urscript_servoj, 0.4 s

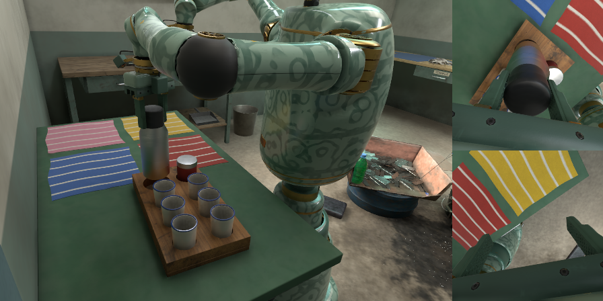R joints -8 122 11 117 -89 80 -172, 406 -388 1062, 5 0 -100, 0 -100 0, 110. L joints 100 30 -87 101 131 -115 65, 471 107 1024, -1 0 -100, -71 -71 1, 53. Torso joints 321. Base. Camera 383 805 1297, -13 -88 -45, -99 11 6
servoj([-0.1471, 2.1244, 0.1913, 2.0377, -1.5598, 1.4044, -3.0093]) # right
rq_move(0) # right
servoj([1.7406, 0.5173, -1.5130, 1.7617, 2.2920, -2.0110, 1.1296]) # left
rq_move(132) # left
set_torso([0.321])
set_base([0.000, 0.000, 0.0000])

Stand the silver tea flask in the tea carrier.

servoj([-0.1457, 2.1234, 0.1899, 2.0384, -1.5603, 1.4046, -3.0096]) # right
servoj([1.7005, 0.5187, -1.5173, 1.7609, 2.2421, -1.9877, 1.1126]) # left
rq_move(154) # left
